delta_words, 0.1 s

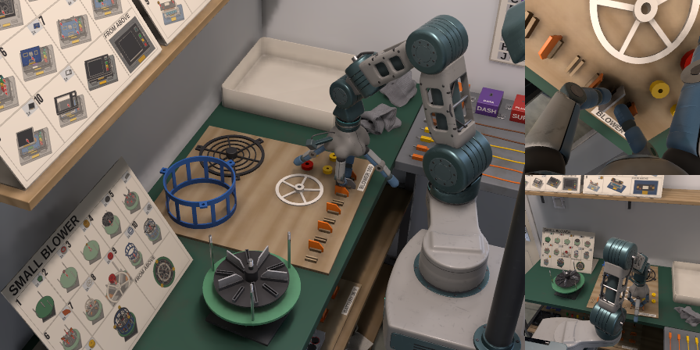R 178 1327 1569, 0 100 0, 36 0 93, 13, tips 0 -16 158, 124 0 138, 0 16 158, -124 0 138. Base. Camera 2218, -1 64 77, 100 2 0

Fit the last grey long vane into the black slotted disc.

R right 1 down 2 tipaway 0 close 8t500506500i499500500m500494500r500500500 B500500500
